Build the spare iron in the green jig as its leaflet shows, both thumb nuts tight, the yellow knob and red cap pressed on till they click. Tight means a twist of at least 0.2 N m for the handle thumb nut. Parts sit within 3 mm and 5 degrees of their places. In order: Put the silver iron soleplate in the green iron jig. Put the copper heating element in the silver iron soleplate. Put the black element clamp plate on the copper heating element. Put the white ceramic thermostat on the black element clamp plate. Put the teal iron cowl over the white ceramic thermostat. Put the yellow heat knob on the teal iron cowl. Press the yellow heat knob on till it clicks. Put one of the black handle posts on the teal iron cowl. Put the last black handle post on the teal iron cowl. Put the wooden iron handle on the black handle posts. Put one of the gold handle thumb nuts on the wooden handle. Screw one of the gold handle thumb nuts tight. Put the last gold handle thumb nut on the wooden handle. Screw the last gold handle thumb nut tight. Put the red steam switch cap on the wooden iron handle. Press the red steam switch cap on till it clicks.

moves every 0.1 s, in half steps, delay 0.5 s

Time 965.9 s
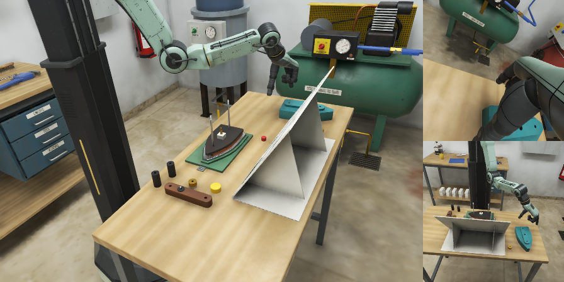C532 R564629551496600494574507567083t519487647i520625648m507553590r486548580e460581526

R523508473502482497500
hold
hold
hold
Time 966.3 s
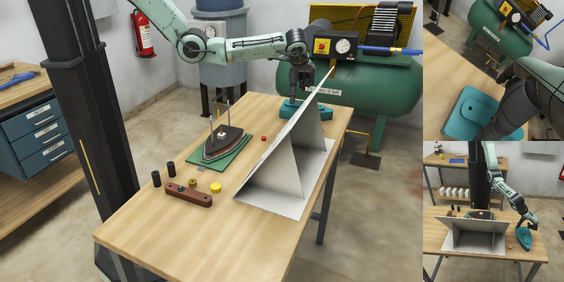C532 R577630538502600496551503586083t519487647i520625648m507553590r486548580e479570518

hold
hold
hold
hold
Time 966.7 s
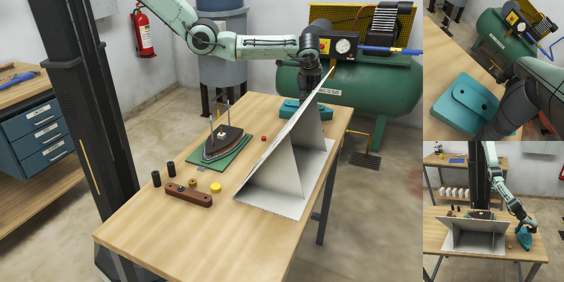C532 R582631531505600498539500592083t519487647i520625648m507553590r486548580e488562513

hold
hold
R497526498
R495552496
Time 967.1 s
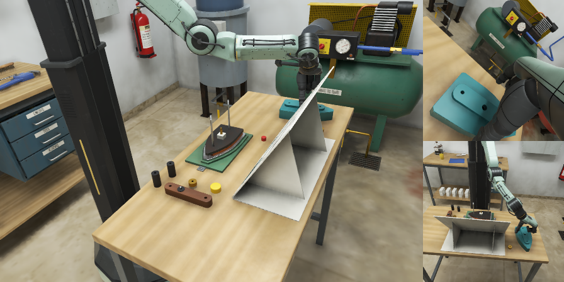C532 R582631532505600498539500592083t519487647i520625648m507553590r486548580e487562514

R497554498
R500542500
R500522500
R500506500
hold
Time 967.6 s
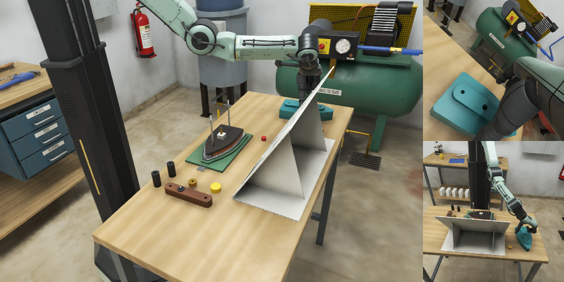C532 R582633532505600498539500592083t519487647i520625648m507553590r486548580e488562513

hold
hold
hold
hold
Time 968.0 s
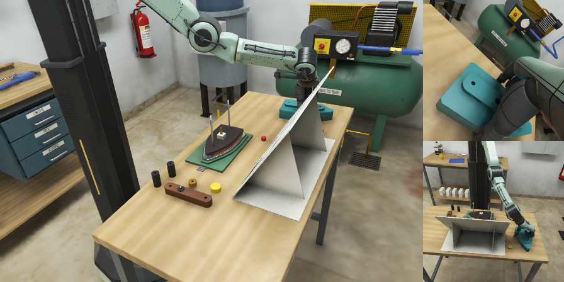C532 R581642531504600498539500592083t519487647i520625648m507553590r486548580e490560513

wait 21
R498500499t500506502i499492502
R500500497t500510502i499489502
Rt500513501i500487501
Ri500499500
Rt500513503i501485503m501499498r500500498
Rt501529504i502468503m501500496r500500496
